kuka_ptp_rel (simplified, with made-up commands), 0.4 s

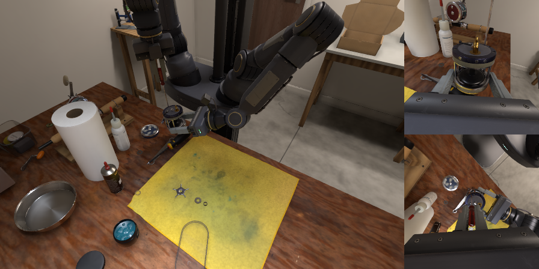R joints -58 33 -26 78 3 81 -15, 408 46 239, -3 10 -99, -76 65 9, 11. L joints 42 34 27 125 65 41 28, 412 98 73, 30 -89 -34, -95 -32 -1, 69. Torso joints 529. Base. Camera 863 514 594, -60 -41 -69, -56 83 0

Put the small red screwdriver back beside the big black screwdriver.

R: PTP_REL {A1 0.25, A2 -0.15, A3 0.17, A4 -0.30, A5 0.27, A6 0.45, A7 -0.07}
R: GRIP(0.0)
L: GRIP(59.4)
